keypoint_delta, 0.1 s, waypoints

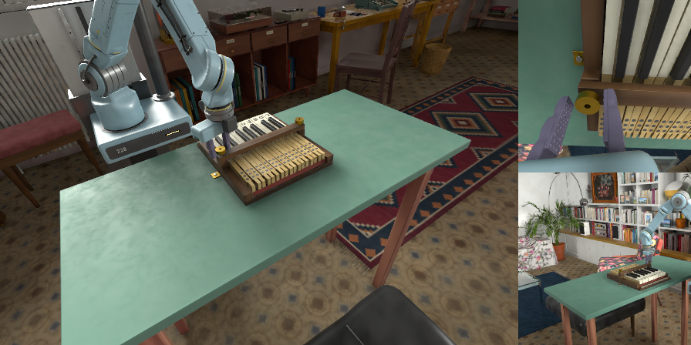R -120 389 600, -1 100 1, 68 0 74, 39. Base. Camera 479, -5 63 78, 100 8 0

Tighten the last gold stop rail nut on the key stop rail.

R483500505553500484450499512 B500499500
